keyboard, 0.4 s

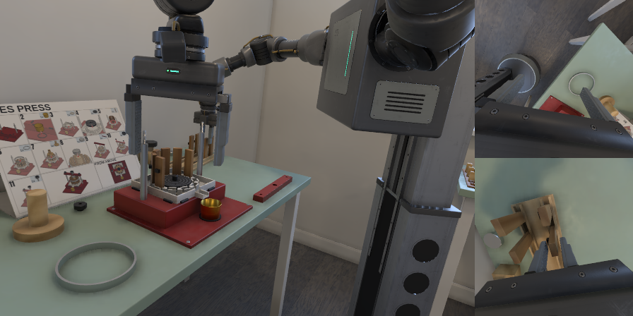R -107 315 1358, 0 100 0, 93 0 -36, 25. L -74 117 430, 0 100 0, -99 0 15, 110. Base. Camera 1174, 2 27 96, 100 -9 0

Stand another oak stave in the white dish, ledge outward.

R> x25
